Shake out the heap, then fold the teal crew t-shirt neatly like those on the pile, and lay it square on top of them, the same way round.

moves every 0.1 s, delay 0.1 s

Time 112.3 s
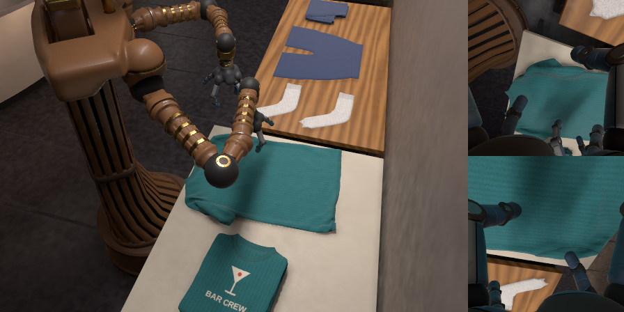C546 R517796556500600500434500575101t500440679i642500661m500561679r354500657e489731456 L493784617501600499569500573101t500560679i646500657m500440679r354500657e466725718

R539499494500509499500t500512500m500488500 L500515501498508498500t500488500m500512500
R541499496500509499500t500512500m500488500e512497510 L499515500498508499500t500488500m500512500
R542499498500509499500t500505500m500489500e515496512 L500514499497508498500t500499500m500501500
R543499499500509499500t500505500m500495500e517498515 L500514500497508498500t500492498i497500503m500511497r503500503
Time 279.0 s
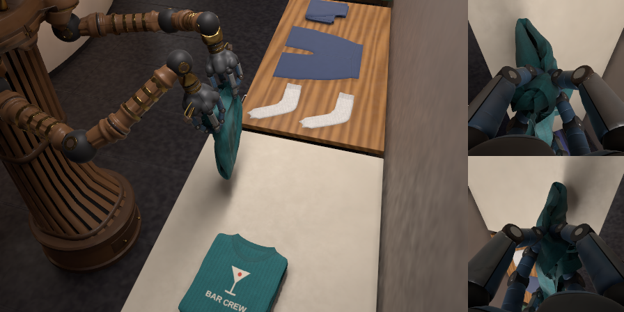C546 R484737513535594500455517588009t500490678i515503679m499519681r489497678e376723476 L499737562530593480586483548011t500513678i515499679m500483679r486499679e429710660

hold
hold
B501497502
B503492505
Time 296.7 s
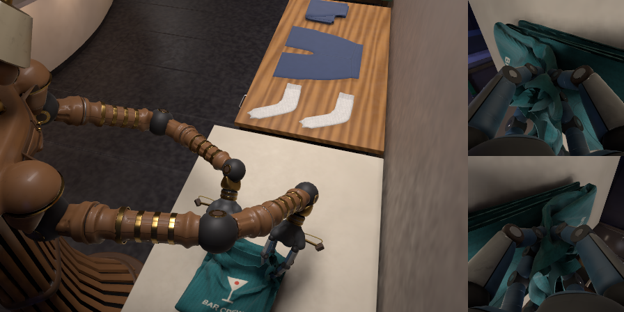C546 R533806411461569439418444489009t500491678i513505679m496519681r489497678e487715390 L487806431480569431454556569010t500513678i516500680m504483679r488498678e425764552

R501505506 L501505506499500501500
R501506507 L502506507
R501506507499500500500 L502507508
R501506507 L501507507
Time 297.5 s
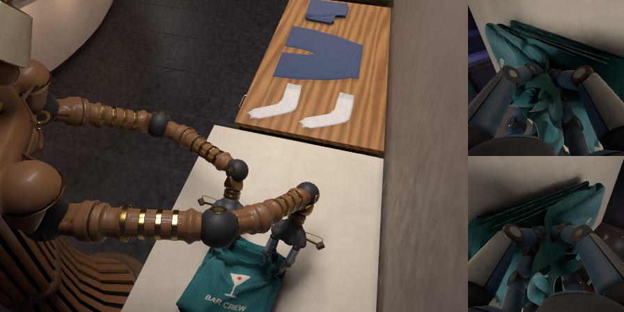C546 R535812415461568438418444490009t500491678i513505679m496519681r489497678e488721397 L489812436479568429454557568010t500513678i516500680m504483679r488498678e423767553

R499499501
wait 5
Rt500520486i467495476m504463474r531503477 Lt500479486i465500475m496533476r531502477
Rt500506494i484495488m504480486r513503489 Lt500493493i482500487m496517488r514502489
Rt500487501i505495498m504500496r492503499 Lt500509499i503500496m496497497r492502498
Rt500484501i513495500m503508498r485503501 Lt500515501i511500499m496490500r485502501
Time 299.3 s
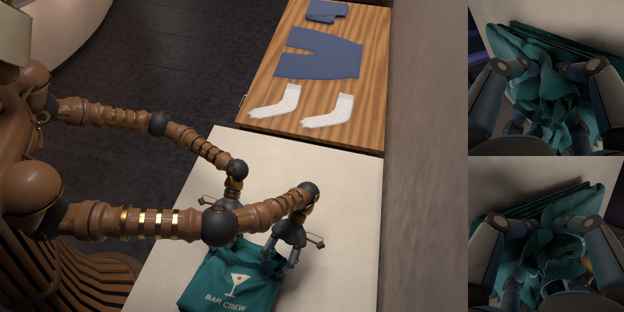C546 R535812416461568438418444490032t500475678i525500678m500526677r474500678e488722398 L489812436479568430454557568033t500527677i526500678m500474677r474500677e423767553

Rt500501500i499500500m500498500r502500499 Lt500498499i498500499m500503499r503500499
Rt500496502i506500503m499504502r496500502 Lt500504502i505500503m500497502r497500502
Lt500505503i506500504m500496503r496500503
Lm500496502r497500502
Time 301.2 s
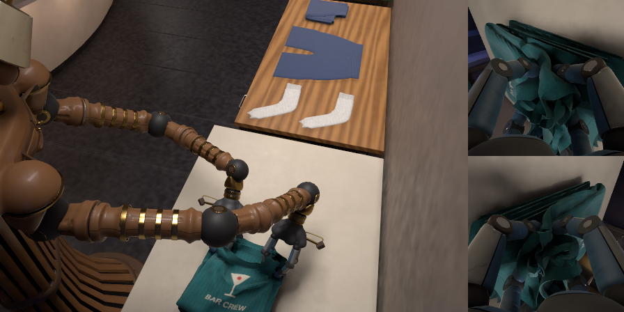C546 R535812416461568438418444490029t500477678i524500678m500525678r475500679e488722398 L489812436479568430454557568030t500524677i526500678m500475678r475500678e423768553

R501499507t500490501i509500501m500508501r492500500 L501499507t500509501i507500501m500491501r491500501
R502498510t500489501i509500500m500508500r492500500 L502499510t500510501i508500500m500491500r491500500
R503498512t500489501m500506500e499506523 L504499512501500499500t500510501m500494500r494500500
R503499513t500491501e499508525 L505499513t500509502i503500500
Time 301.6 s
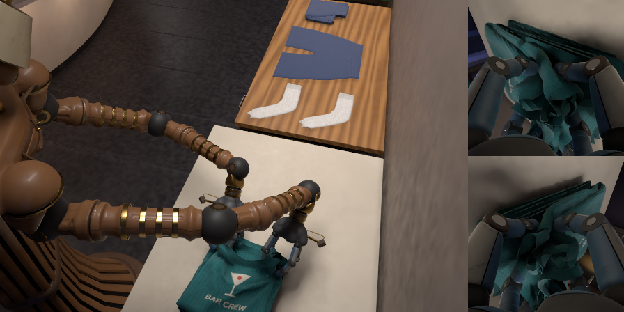C546 R536812418461568438418444490041t500471678i531500679m500532679r468500678e488723401 L490812439479568430454557568041t500529677i532500679m500468679r468500679e422767554

R504499514501500500500t500492501e498509525 L505499513t500508502
R504499514t500493502 L505499514501500500500t500508502
R504498513501500499500 L505498514t500507502e502493504
R503499513t500499501i497500499m500496499r503500499 L505498514501500499500
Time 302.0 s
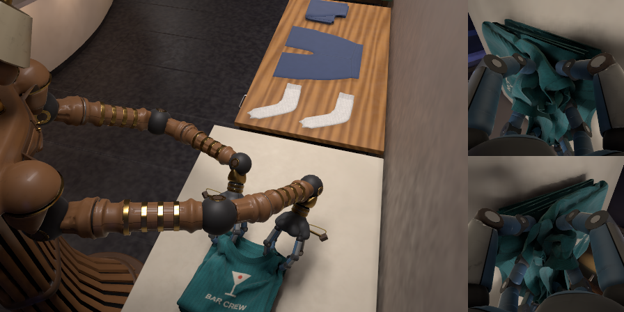C546 R539811424460569439418444490050t500465677i534500679m500535679r466500679e487724410 L492811444480569430454556569049t500534678i535500679m500466679r466500679e422766555

R503499514501499499500t500503499i492500497m500491496r508500497 L505499514t500504501i498500499m500501499r501500499
R503498514t500507498i488500495m500487495r512500495 L504499514501500499500t500498500i494500498m500506498r506500498
R504497514502500500500 L504499514t500494498i489500496m500510496r510500496
R503497513t500503499i495500499m500496499r504500499 L505498514501500499500t500492497i488500495m500512495r512500495
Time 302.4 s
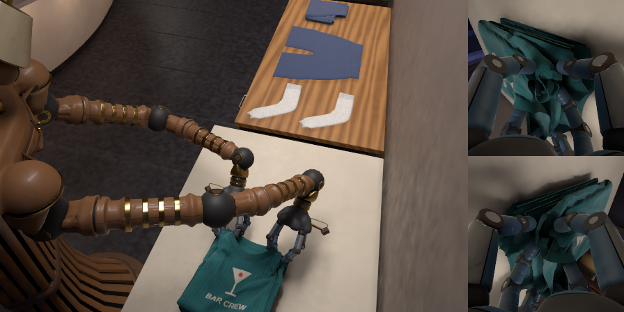C546 R541811430461570440418445489040t500468677i528500676m500527676r472500676e486726417 L495811450480570431455556570049t500535678i533500678m500467678r467500678e422764558

R502497512501500499500t500495503i510500504m500511504r489500504 L505497513502500499500t500494498i492500497m500508497r508500497
R503497512501499498500 L504496513t500499500i498500500m500502500r502500500
R503497512 L504497512501500499500t500506504i512500505m500487506r489500505
R502497512501500499500 L504498512501500499500t500507503m500484506r488500505
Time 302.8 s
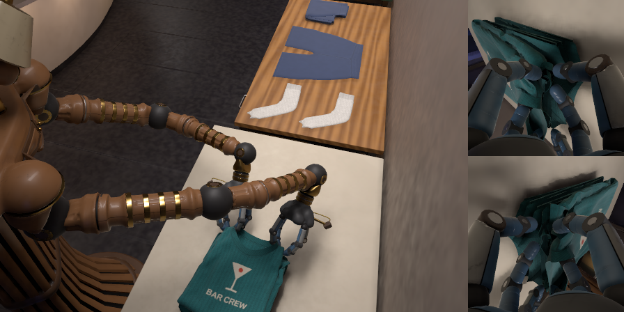C546 R544810436462572442417445488044t500467678i530500677m500531678r469500677e484729426 L498810456481571433455555571032t500528676i523500674m500477674r477500674e422762560

R500497509501500499500 L503498510501500500500t500505502i510500503m500485505
R497497505e485516531 L501498507501500500500m500490502
R495498502500499499500e490511519 L500498503m500499500
Re496505508 Lm500504498
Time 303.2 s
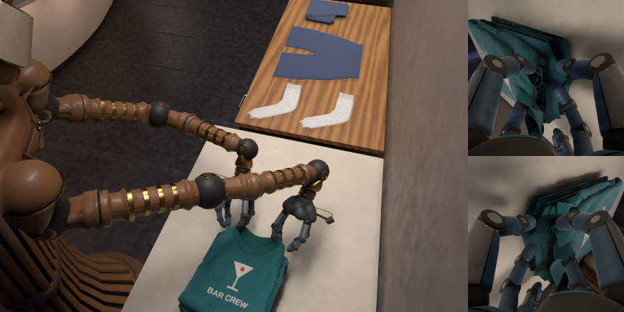C546 R546810440462573443417446487050t500465679i534500678m500535679r465500678e478735440 L499810461481572434455554571055t500535679i534500679m500460681r466500679e422761561

R494497497 Lm500506498
hold
Lm500504499
hold
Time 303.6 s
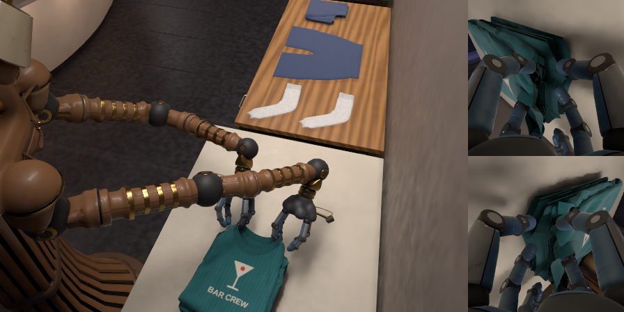C546 R547810441463573443417447486050t500465679i534500678m500535679r465500678e477736442 L500810461481573434455554572052t500535679i535500679m500464679r466500679e422761561

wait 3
R493498499501500500500t500498500i503500501m500502500r498500501 L499499501501500499500t500502500i502500500m500499500r497500500
R494497500t500492500i508500501m500508500r492500501 L499499502t500508500i508500500m500492500r492500500
R495497501502500499500t500487500i513500500m500513500r487500500e503497496 L500498503502500499500t500513500i513500500m500484500r487500500
R496497502503500499500t500483500i517500500m500517500r483500500e505494490 L500498504503500499500t500517500i517500500m500477499r483500500
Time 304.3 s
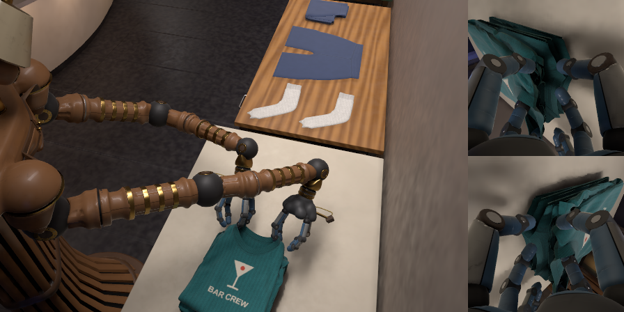C546 R547810441463573443417447486054t500463679i537500679m500537679r463500679e478736442 L500810461482573435456553572054t500537679i537500679m500464679r463500679e422761561

R496496502503500498500t500482500i519500500m500518500r482500500e507492488 L501497505503500499500t500518500i519500500m500473498r481500500
R496496503503500498500t500485500i517500500m500516500r484500500e506493489 L501497505503499499500t500515500i516500500m500475498r484500500
R496496503503500498500 L500497505503500498500i511500500m500491500r489500500
R497496503504500498500 L500498505503500498500m500501501
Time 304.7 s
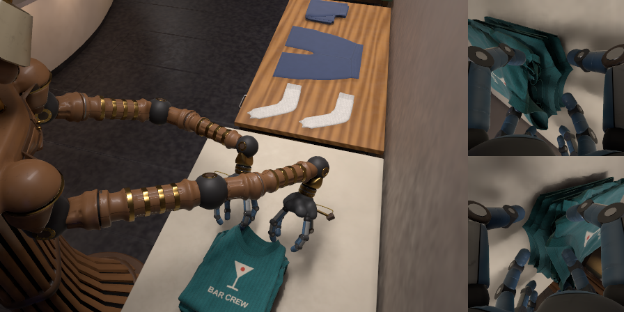C546 R548809443464576446415449484095t500442679i557500679m500557679r443500679e481730435 L501809463483577438456551574103t500558679i557500679m500436678r443500679e423758562

R497494503504501499500 L501496505503500499500
R497496504504501499500 L500496505503500499500m500504501e504491500
R498496504504500498500 L500496505503500498500
R498495503503500498500 L501496505503500498500
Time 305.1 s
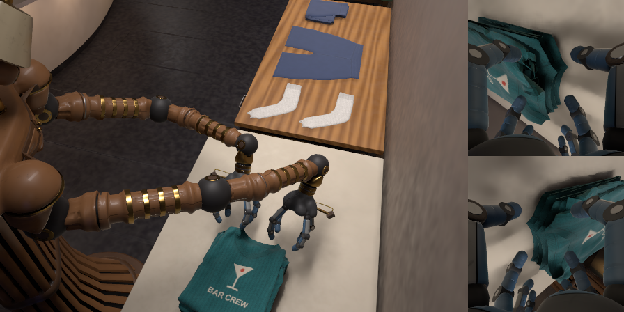C546 R548808445466580450414452482104t500438679i562500679m500562679r438500679e483727429 L501808466485580442458548577106t500562679i562500679m500436679r438500679e424755563

R498495504503500499500 L501496505503500499500m500501500
R498495504504500499500 L501496505503500499500
R498495503504500498500 L500496505504500498500
R499495503503500498500 L500495504504500498500
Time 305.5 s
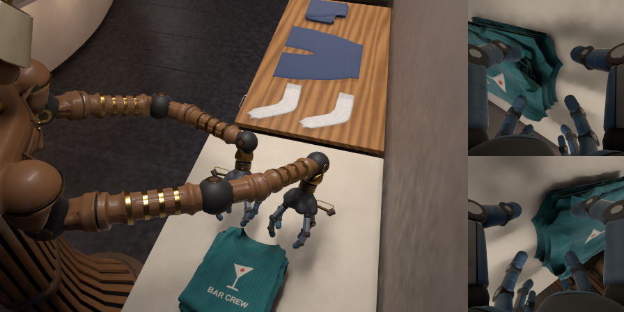C546 R549807448468583454413455479104t500438679i562500679m500562679r438500679e485723425 L502807468487583445459546579106t500562679i562500679m500437679r438500679e424753564

R499495503503500499500 L500495503503500499500
R498495503503500499500 L500495504502500499500
R498496502 L500496503502500499500
R498497502501500499500 L499497502
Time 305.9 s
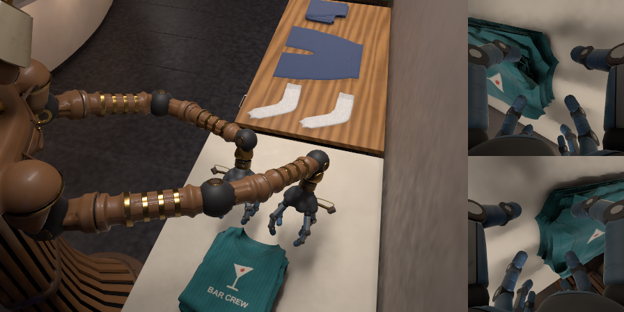C546 R549805449470585458412458477104t500438679i562500679m500562679r438500679e486720421 L503805470489585449459543581105t500562679i562500679m500437679r438500679e425750565

hold
hold
hold
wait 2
R497498499
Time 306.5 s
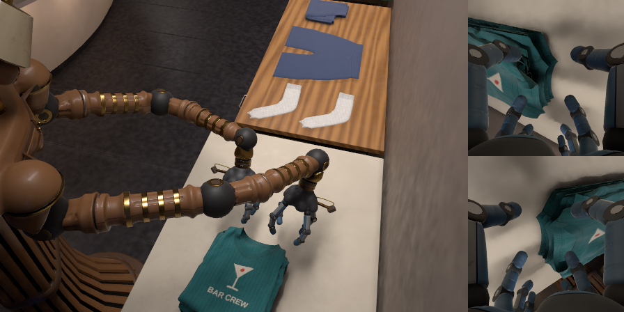C546 R550805450470586459412458476104t500438679i562500679m500562679r438500679e486720420 L503805470489586450460542581105t500562679i562500679m500437679r438500679e425749565

hold
hold
R497499500
hold
Rt500498500i502500500m500503500r497500500 Lt500503500i503500500m500498500r497500500
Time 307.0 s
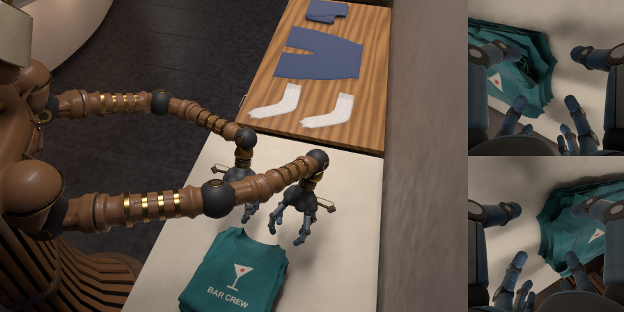C546 R549805449470586459412458476104t500438679i562500679m500562679r438500679e486720419 L503805470489586450460542581105t500562679i562500679m500437679r438500679e425749565

R498494499501500500500t500492500i508500500m500508500r492500500 L498494500501500499500t500508500i509500500m500492500r492500500
R499488497502500499500t500487500i513500500m500513500r487500500 L496488500502500499500t500514500i514500500m500486500r486500500
R500479495503500497500t500483500i517500500m500517500r483500500 L494480499504500499500t500517500i517500500m500483500r483500500e505484501
R500473493505500497500t500482500i518500500m500518500r482500500 L492474497505501499500t500518500i518500500m500481500r481500500
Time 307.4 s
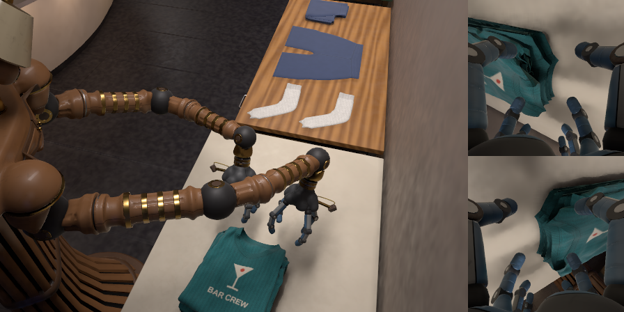C546 R550801449471587460412460475123t500428679i571500679m500571679r429500679e487718417 L502801470490587452460540582125t500572679i572500679m500428679r429500679e425748566

R501469491506500497500t500482500i519500500m500519500r481500500e502477480 L490470495506501498500t500518500i519500500m500481500r481500500
R500470489505500497500t500482500i519500500m500519500r481500500e501478480 L490469494506501498500t500516500i519500500m500481500r481500500
R499469489505500497500t500486500i515500500m500515500r485500500 L490470494506501499500t500511500i514500500m500486500r486500500
R498471489506500497500t500491499 L489471494506501499500t500508500
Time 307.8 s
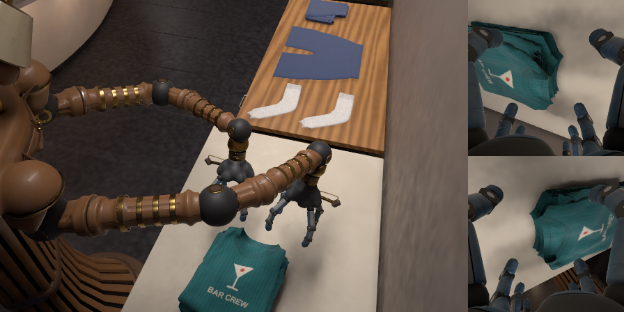C546 R551788445476591467410467472169t500406680i594500679m500594679r406500679e488706404 L499788468492591460462534586170t500594679i595500679m500405679r405500680e428738567

R497473488505500497500 L489473492506501499500
R496474487505500497500 L489474491506500499500e508477492
R495474486505500497500t500501500 L488475490505500499500e509477490
R494475484504500497500t500501500e494484477 L488476489505501499500e507480489
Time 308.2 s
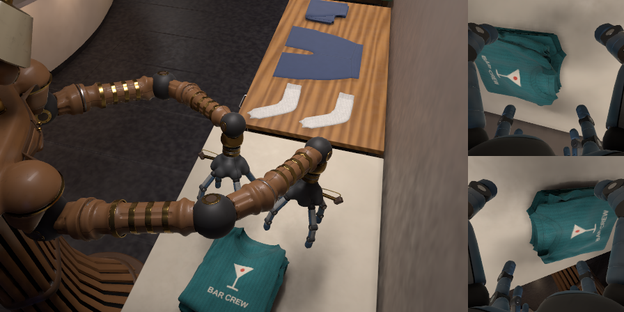C546 R550777439482595474408474469180t500400679i600500679m500599679r401500679e486697389 L495777465494595469463526589181t500600679i599500679m500400679r400500679e431728565

R493476484504500498500e493485478 L487476487504501499500e508482487
R493476482504500498500e493487477 L487476485504501500500e508481486
R493477480504500497500e492489474 L486477483505500500500
R492477479504500497500e491489474 L486478481505500499500
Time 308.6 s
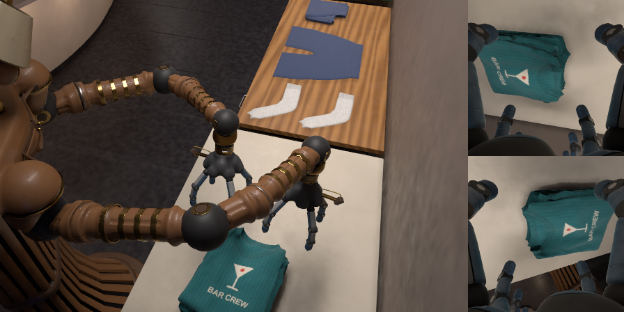C546 R548767432486597480407480467179t500401679i600500679m500599679r401500679e482688375 L489767459494597476464520591181t500600679i599500679m500400679r400500679e434719560

R491478477504500498500e489489474 L485479480505501499500
R491479476504500498500e487489473 L485479479504501499500
R491480475504500497500 L485479478504500499500
R490480474504500497500 L484481477505500499500
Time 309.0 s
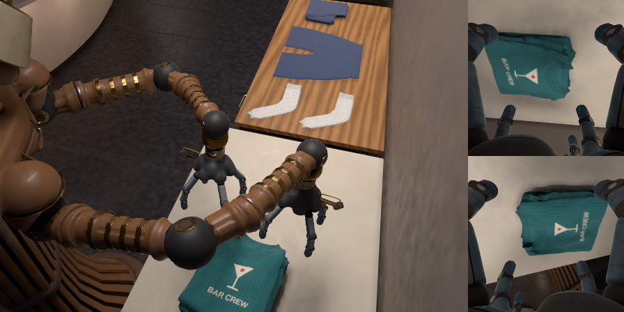C546 R545757421491599486407487466179t500401679i600500679m500599679r401500679e476682361 L483757449496599484464514592181t500600679i599500679m500400679r400500679e438710552

R490481472504500498500 L484482474505501499500
R490482470504500498500e483493473 L484483473505501499500
R490484472504500498500e484499473 L484485474505500499500
R490486475503500498500e487512473 L485487477504500499500
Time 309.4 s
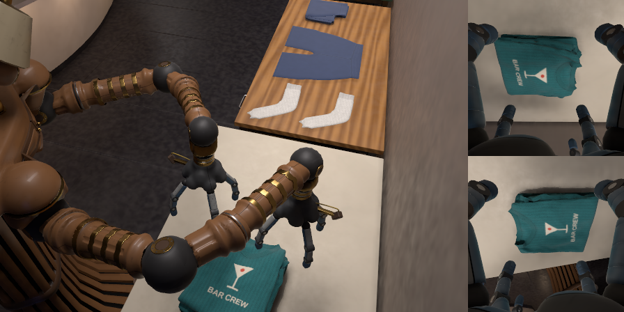C546 R541750408496600492406493465179t500401679i600500679m500599679r401500679e467677346 L477750438497600492465507593181t500600679i599500679m500400679r400500679e441702540

R492491480502500499500e492514480 L489490483
R495494487501500499500 L492493489501500500500
R497497495 L495497495501500500500
hold
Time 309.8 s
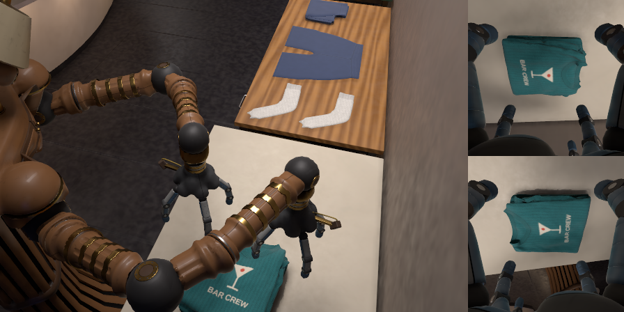C546 R539746400498600495406497465179t500401679i600500679m500599679r401500679e461679336 L473746430498600495465504594181t500600679i599500679m500400679r400500679e442697531

hold
hold
hold
hold
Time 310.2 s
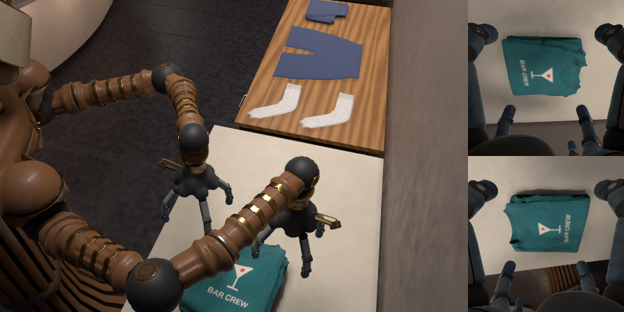C546 R539746400498600495406496465179t500401679i600500679m500599679r401500679e461679335 L473746430498600496465504594181t500600679i599500679m500400679r400500679e442697531

hold
R499498501
hold
hold
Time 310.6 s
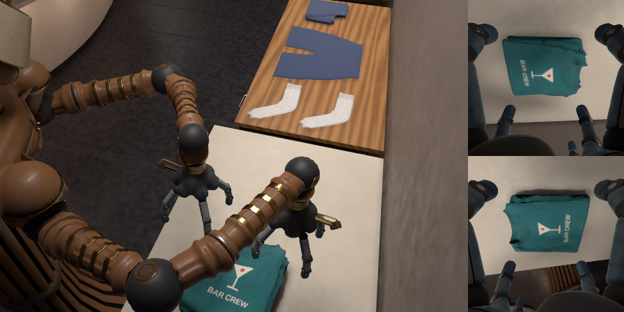C546 R539746400498600495406496465179t500401679i600500679m500599679r401500679e461679335 L473746430498600495465504594181t500600679i599500679m500400679r400500679e442697531

hold
L500500501t500493500i496500500m500504500r504500500
L501502502t500488500i490500500m500510500r510500500
L502504503t500488500i489500500m500511500r510500500
L504505504t500492500i489500500m500511500r510500500
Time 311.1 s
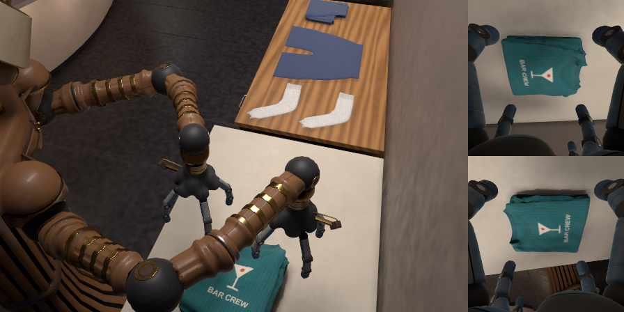C546 R539746400498600495406496465179t500401679i600500679m500599679r401500679e461679335 L473747431498600495465504594171t500594679i595500679m500404679r404500680e442697531

L505507505t500496500i489500500m500511500r510500500
L506508505501500499500t500497500i489500500m500511500r510500500
L506508505t500495500i489500500m500511500r510500500
L505507505t500493500i489500500m500511500r511500500
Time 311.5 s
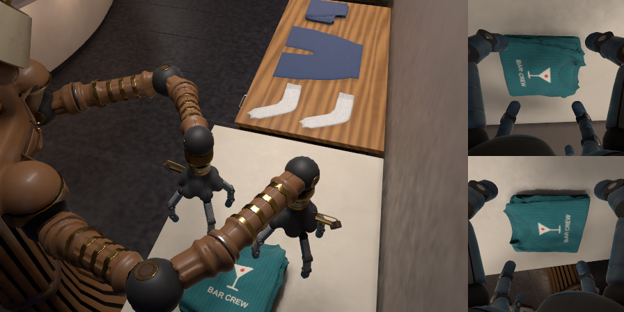C546 R539746400498600495406496465179t500401679i600500679m500599679r401500679e461679335 L476750432498600496465503594148t500586679i582500679m500418679r417500679e442699532

L505508505t500492500i489500500m500511500r511500500
L505508505t500492500i489500500m500511500r511500500e501503498
L505508504t500492500i488500500m500512500r511500500e500501500
L505507504t500492500i488500500m500512500r512500500e501505499
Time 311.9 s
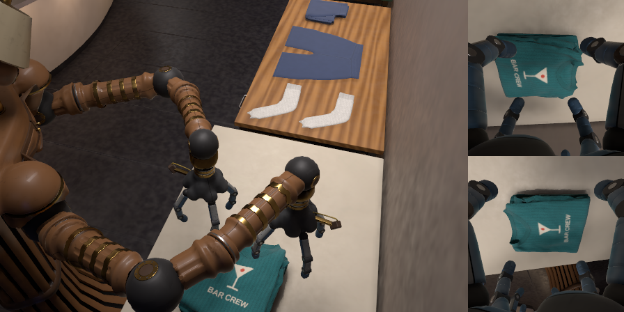C546 R539746400498600495406496465179t500401679i600500679m500599679r401500679e461680335 L479754434498600497465503594127t500577679i569500679m500431679r429500679e442701532

L505508504501500500500t500490500i488500500m500512500r512500500e501507498
L505509504t500488500i487500500m500513500r513500500e501505497
L504508504t500488500i487500500m500513500r513500500
L504508504500500499500t500488500i487500500m500513500r513500500
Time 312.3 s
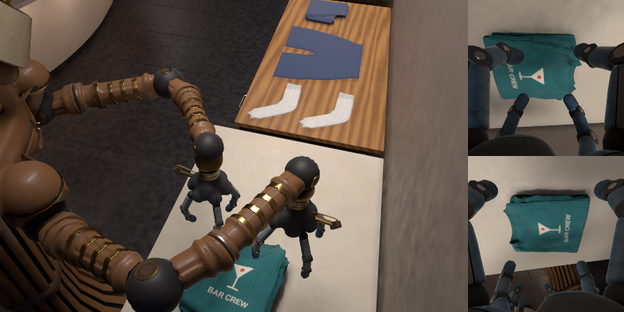C546 R539746400498600495406496465179t500401679i600500679m500599679r401500679e461679335 L482758436498600497465502594101t500565679i555500679m500445679r443500679e443703532

L504508504t500487500i487500500m500513500r513500500
L504508504t500487499i487500499m500513499r514500499
L504508504t500487499i487500499m500513499r514500499
L504509504501500499500t500487500i487500500m500513500r513500500
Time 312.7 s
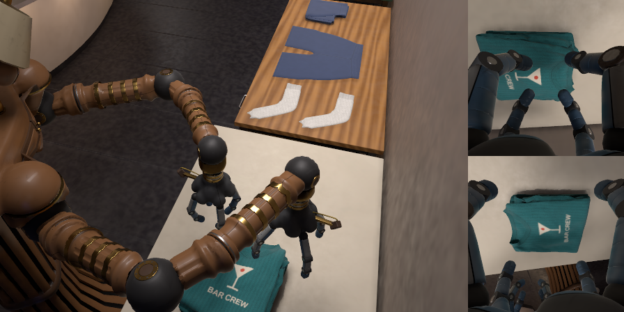C546 R539746400498600495406496465179t500401679i600500679m500599679r401500679e461679335 L485762437499600497465502594070t500549679i540500679m500460679r458500679e443705533

L504509504t500489500i489500500m500511500r512500500
L503509504t500489500i495500500m500505500r505500500
L503508504t500488500i496500499m500505499r506500499
L504508504t500498499i495500498m500505498r505500498
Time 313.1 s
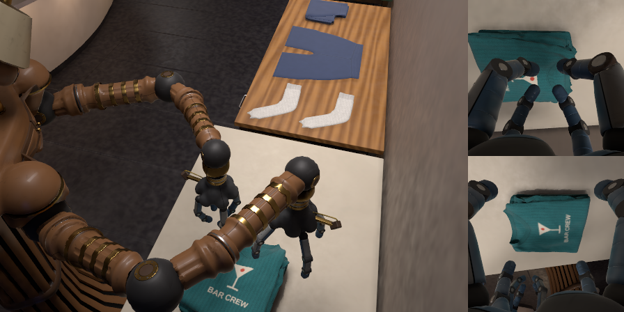C546 R539746400498600495406496465179t500401679i600500679m500599679r401500679e461679335 L487767439499600498465501594043t500535679i527500679m500473679r472500679e443707534

L504509503t500492495i483500492m500517492r518500492
L503509503t500497500i499500500m500501500r501500500
L503509504501500499500t500494499i495500498m500505498r506500498
L503509504t500489496i489500493m500512493r512500493e500502499
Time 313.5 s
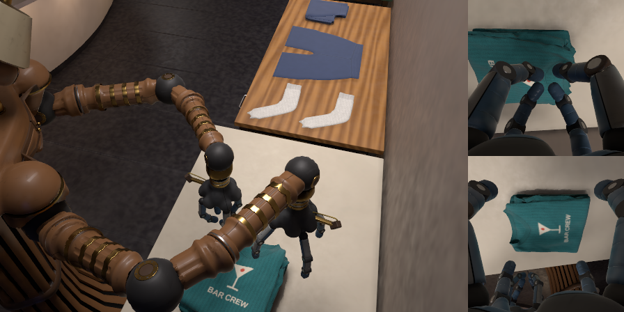C546 R539746400498600495406496465179t500401679i600500679m500599679r401500679e461679335 L490771440499600498465501594023t500526676i516500675m500483675r483500675e443710534

L503509503t500501502i505500503m500495503r495500503
L503508503t500501501i502500501m500498501r498500501
L502509503t500497499i497500499m500503499r503500499
L502509504t500502502i507500503m500493503r493500503
